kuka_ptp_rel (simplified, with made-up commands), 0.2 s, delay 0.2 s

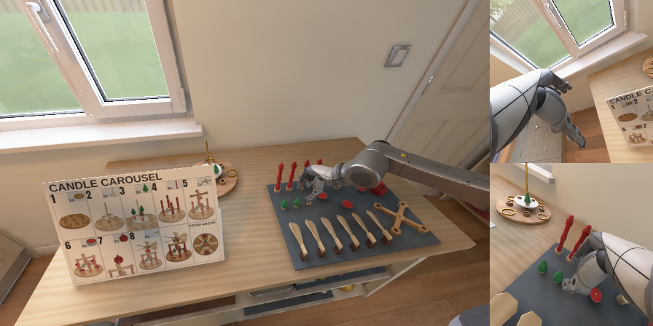R joints 24 78 -32 114 -112 46 -144, 534 -294 868, -1 24 -97, 98 17 3, 21, tips 14 25 134, 16 76 135, 7 47 80, -11 44 71. L joints 61 123 -37 129 100 -70 51, 455 481 1227, 0 -1 -100, -97 -26 0, 104, tips 9 10 133, 25 -112 135, 6 -113 135, -11 -113 131. Torso joints 681. Base. Camera 136 -14 1388, 74 -12 -66, -16 -99 0

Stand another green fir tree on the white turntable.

R: PTP_REL {A1 -0.69, A2 -2.30, A3 -1.09, A4 -0.71, A5 -3.30, A6 -0.47, A7 1.09}
R: GRIP(22.0)
